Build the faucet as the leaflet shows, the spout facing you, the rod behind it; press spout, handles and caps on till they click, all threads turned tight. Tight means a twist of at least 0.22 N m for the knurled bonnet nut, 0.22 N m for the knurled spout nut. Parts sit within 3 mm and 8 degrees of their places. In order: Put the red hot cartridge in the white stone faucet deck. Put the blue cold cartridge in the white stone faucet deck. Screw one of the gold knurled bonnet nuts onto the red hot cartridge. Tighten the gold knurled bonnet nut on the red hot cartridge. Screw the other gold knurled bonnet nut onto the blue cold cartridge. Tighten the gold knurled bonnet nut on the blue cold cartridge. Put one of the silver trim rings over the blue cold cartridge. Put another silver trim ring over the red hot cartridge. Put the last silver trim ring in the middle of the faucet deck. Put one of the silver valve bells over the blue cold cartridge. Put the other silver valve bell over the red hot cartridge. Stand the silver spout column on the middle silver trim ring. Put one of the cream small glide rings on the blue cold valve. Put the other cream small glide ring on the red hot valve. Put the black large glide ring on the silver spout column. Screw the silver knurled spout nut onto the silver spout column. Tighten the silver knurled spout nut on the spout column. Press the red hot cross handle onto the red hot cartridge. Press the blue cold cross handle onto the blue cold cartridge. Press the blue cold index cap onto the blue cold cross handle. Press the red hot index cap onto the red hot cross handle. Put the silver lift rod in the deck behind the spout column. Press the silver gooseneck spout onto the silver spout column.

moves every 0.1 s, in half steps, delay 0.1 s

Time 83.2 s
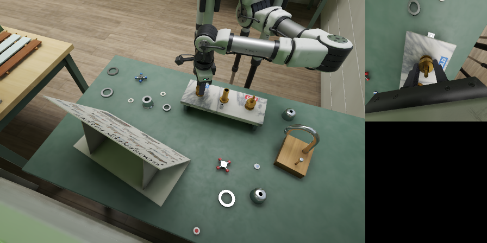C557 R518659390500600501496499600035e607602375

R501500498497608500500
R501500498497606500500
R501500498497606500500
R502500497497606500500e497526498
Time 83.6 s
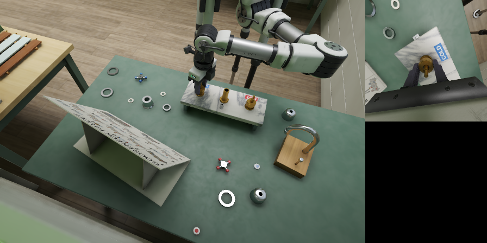C557 R518659390500600501569499572035e607607374

R502500497497608500500
R502500497497608500500
R502500497497606500500
R501500498497606500500e503484502
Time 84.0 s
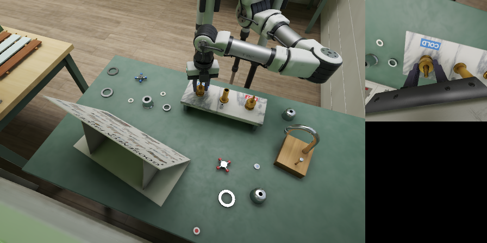C557 R518659390500600501600500500035e606612373

R501500498499602502500e507474505
R502500497500578500500
R502500497500550500500
R502500497500536500500
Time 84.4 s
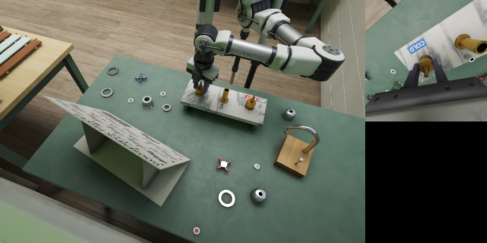C557 R518659390500600500576500435035e606610373

R501500498498534499500
R501500498498536499500
R502500497498540499500
R502500497498564499500
